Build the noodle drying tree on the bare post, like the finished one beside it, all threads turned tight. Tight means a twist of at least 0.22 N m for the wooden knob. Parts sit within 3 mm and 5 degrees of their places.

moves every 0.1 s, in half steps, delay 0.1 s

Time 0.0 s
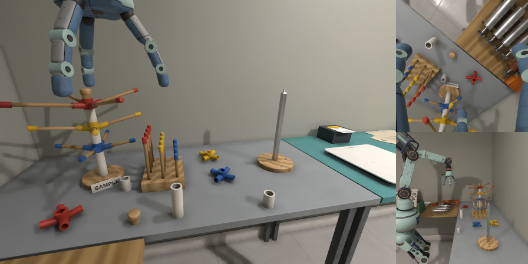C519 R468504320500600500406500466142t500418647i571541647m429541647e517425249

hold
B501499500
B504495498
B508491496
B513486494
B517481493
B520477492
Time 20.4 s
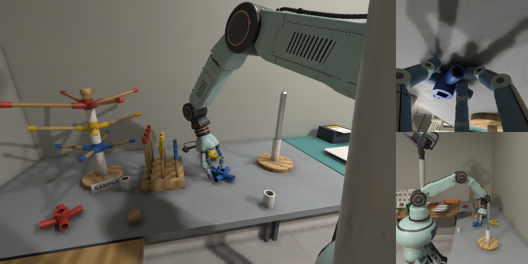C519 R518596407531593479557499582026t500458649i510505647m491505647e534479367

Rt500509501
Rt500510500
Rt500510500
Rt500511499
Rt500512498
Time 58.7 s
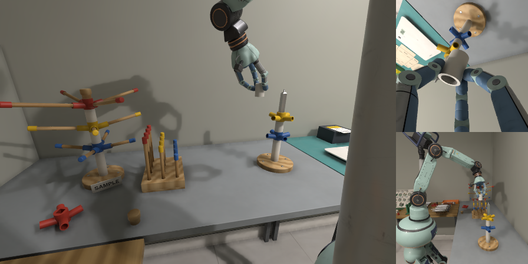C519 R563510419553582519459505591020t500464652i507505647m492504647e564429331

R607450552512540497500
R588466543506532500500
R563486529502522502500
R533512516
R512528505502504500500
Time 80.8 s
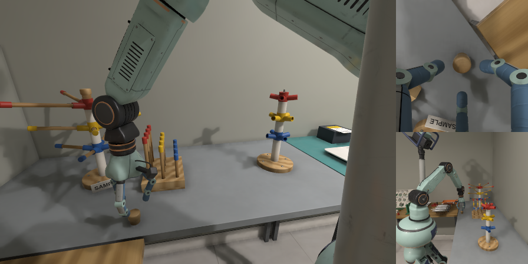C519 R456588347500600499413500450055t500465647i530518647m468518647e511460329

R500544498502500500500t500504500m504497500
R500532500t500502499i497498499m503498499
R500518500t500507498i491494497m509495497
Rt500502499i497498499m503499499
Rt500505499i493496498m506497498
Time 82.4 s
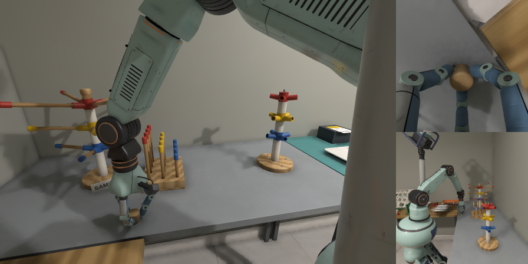C519 R456595347500600500413500450027t500479646i517510646m480511646e509464330

hold
Rt500518491
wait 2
R500478500
R504454500
R516438509498498498500
R531432522496494494500
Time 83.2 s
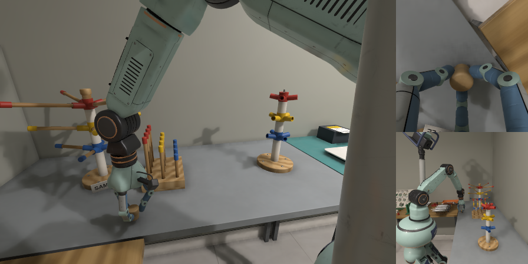C519 R457589347500600500413500450026t500479646i517510646m480511646e512459329

R554424543494490492500
R575422560495488490500
R586426569493488490500
R590430571491488489500
R590432575488490491500
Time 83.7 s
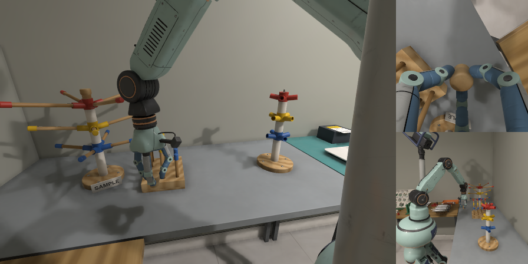C519 R475568361507600495419503442026t500479646i517510646m480511646e529446334

R590436575490490493500
R592436575490490495500
R592436573490490495500
R592436571492490498500
R596436569494490498500
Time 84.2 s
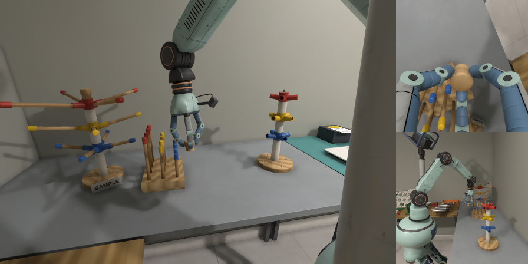C519 R500550381512598486425500434026t500479646i517510646m480511646e545439338

R599436567494490500500
R599438565496490502500
R601440561498490502500
R601440557498490502500
R603440556500490502500
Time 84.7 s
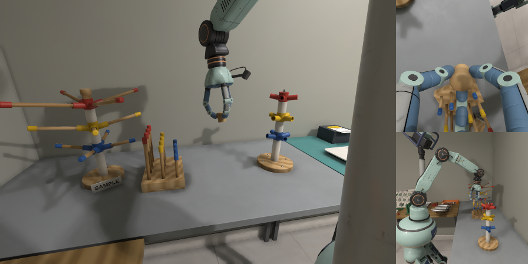C519 R530531400511598483432495427026t500479646i517510646m480511646e559435339

R607440554502490502500
R606442550504490504500
R607442550506488506500
R609442550508488506500
R612444548510488507500
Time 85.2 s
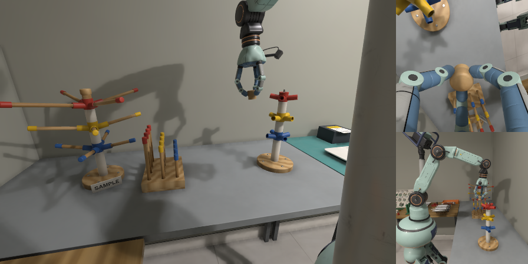C519 R556517413507599487439494421026t500479646i517510646m480511646e571432339

R610448546512486507500
R606452544514486507500
R584468537514488507500
R559490527510492505500
R529514514506496500500
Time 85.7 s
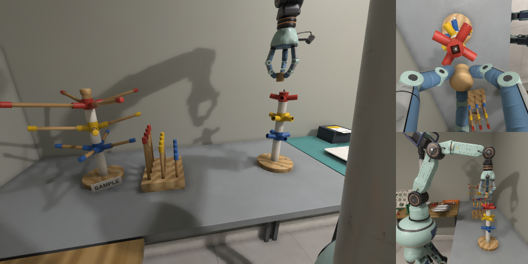C519 R583505425500600498449498414026t500479646i517510646m480511646e579432339

R508530504
R500522500
hold
hold
Ri478487486m524486485
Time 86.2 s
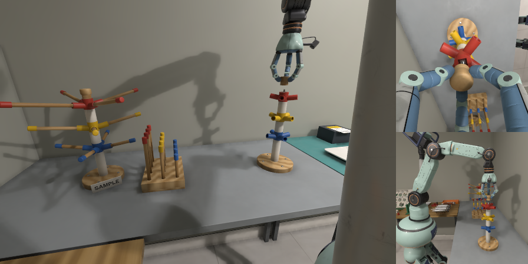C519 R585509426500600500450500413026t500479646i517510646m480511646e580433340

R500502500
R502508498
R504516496
R504518498
R502516498
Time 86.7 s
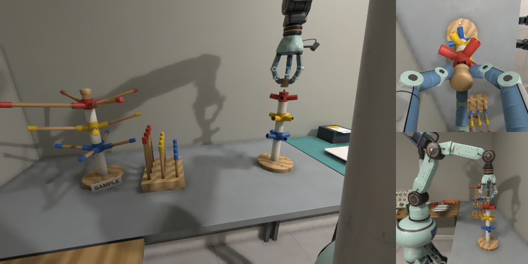C519 R586513425500600500450500413026t500479646i517510646m480511646e580433340

R500514498
R500514500
hold
hold
hold
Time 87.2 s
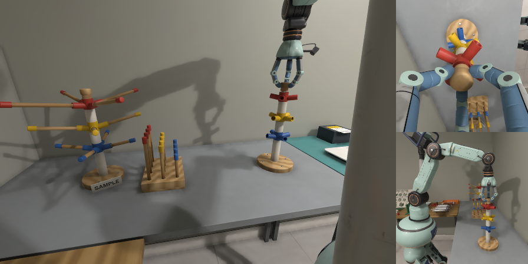C519 R586515425500600500450500413026t500479646i517510646m480511646e580433340

R500500500500544500500
R500500500500588500500
R500500500500602500500
R500500500500604500500
R500500500500606500500
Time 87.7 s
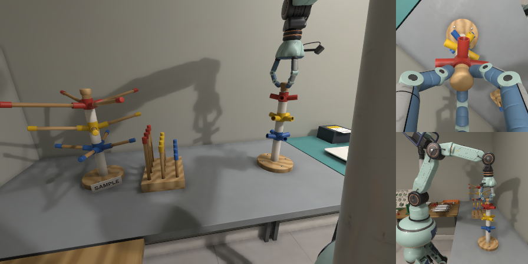C519 R586515425501600500403500476026t500479646i518510646m481512646e580433340

R500500500500606500500i476488486m523486486
R502500500500604500500
R502500500500604500500
R502502502500606500500
R502502502500604500500
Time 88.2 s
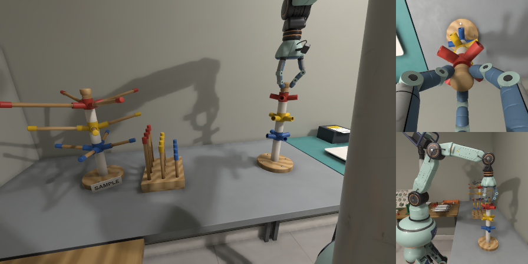C519 R586515425500600499427501568026t500480646i518510646m481512646e580433340

R502500500502604500500
R504500500502604500500
R504502500500604500500
R504502500500604500500i476489486m522484487
R504502500500606500500
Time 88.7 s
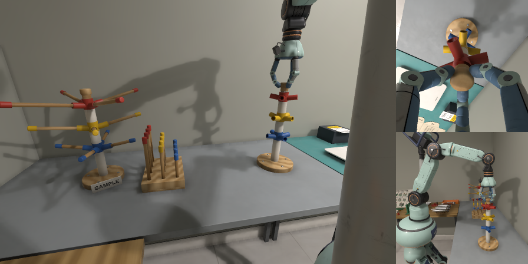C519 R585515425500600500516500599026t500480646i518510646m481512646e580433340

R504502500500606500500
R504502498500606500500
R504502498500604500500
R504502498500604500500
R504502498500604500500
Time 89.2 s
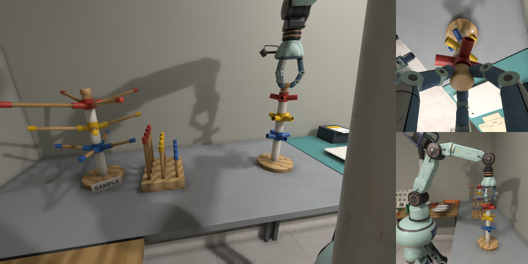C519 R585515426500600500587500550026t500479646i518510646m481512646e580433340

R504502496500604500500
R504502496500604500500
R504502496500606500500i475490485m521485486
R502502496500606500500
R502502496500604500500
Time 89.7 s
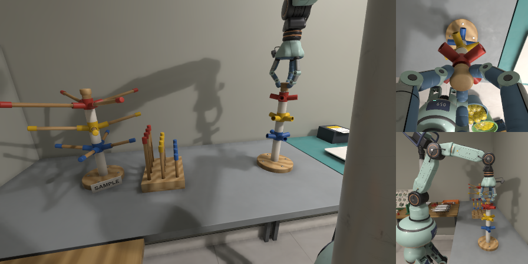C519 R586515426500600500589500455026t500479646i518509646m481511646e580433340

R502502496498604500500
R500502496498606500500
R500502496500598500500
R500502496500562500500
hold
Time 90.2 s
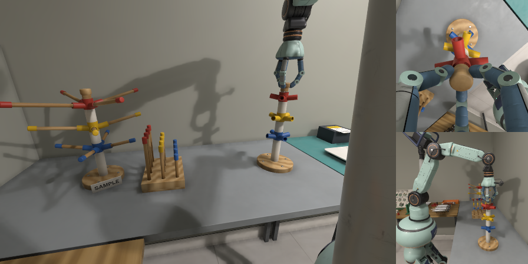C519 R586515426500600500524500403026t500479646i517509646m480511646e580433340

hold
hold
R500500500500500500500
hold
hold
Ri477490487
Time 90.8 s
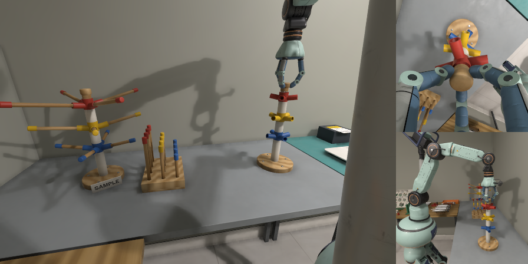C519 R586515426500600500524500403027t500479646i517510646m480511646e580433340

Rt500511495i485493493m514491493
Rt500502499i497499499m503498499
Rt500498500i501501500m499501500
Rt500496500i503502500m497502500
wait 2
Ri502501500m501500500
Rt500499500i503501500m501500500
R500500500500482500500m500500501
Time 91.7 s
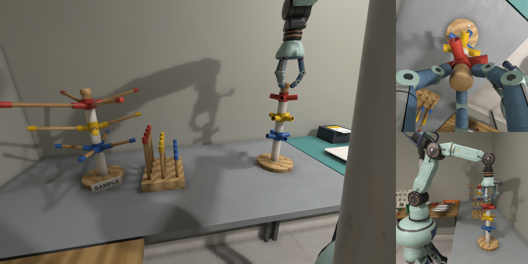C519 R586515426500600500524500403035t500474646i521512646m477513646e580433340

R500500498500442500500i502501500
R498500498500408500500m499501500
R498500498500394500500
R500500500500392500500
R502500500500394500500
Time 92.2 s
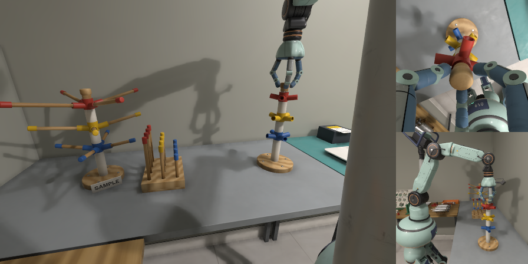C519 R586515425500600500586500449037t500474646i523513646m477513646e580433340

R500502500500392500500
R500500500500394500500
R500500500500394500500
R500500500500394500500
R500500500500394500500
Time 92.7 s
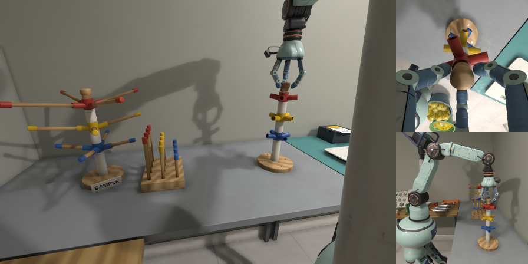C519 R586515425500600500593500537038t500474646i523513646m476514646e580433340

R500500500500394500500
R500500500500394500500
R500500500500394500500
R500500500500392500500
R500500500500394500500
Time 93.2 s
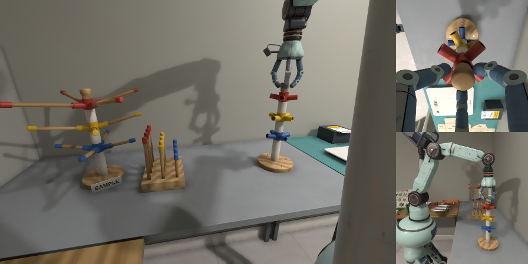C519 R586515425500600500508500600038t500474646i523513646m476514646e580433340

R500500500500394498500
R500500500500394498500
R500500500500392500500
R500500500500394500500
R500500500500394500500
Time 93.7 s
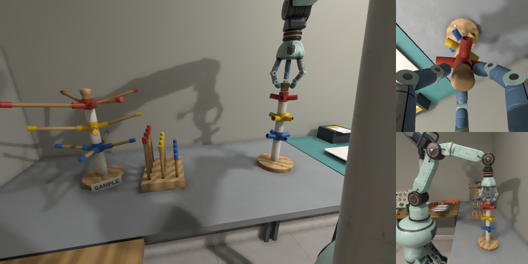C519 R586515425500600500426500567038t500474646i523513646m476514646e580433340

R500500500500394500500
R500500500500392500500
R500500500500394500500
R500500500500392500500
R500500500500392498500
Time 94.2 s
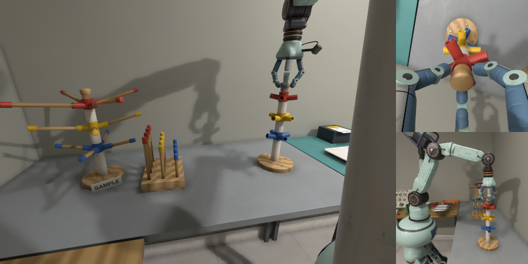C519 R586515425500600500403500474038t500474646i523513646m476514646e580433340

R500500500500392498500
R500500500500394500500
R500500500500410500500
R500500500500452500500
hold
